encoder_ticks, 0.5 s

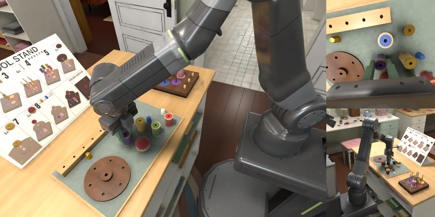R joints -34 41 80 0 60 45, 524 232 51, 0 0 -100, -18 -98 0, 30. Torso joints 417. Base. Camera 225 498 541, 34 -62 -71, -90 -42 -6
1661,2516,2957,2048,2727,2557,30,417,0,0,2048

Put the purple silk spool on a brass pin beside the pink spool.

1710,2432,2961,2048,2809,2491,21,417,0,0,2048
